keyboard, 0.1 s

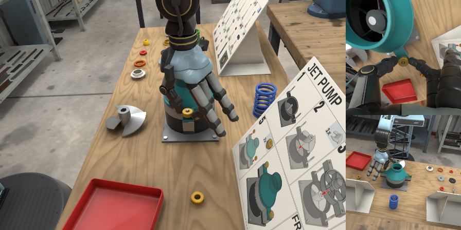R 0 417 542, 0 100 1, 81 1 -59, 25, tips 0 -26 175, 30 110 169, 0 23 177, -30 108 170. Base. Camera 536, -6 62 78, 100 9 0

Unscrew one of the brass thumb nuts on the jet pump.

> e9 x3
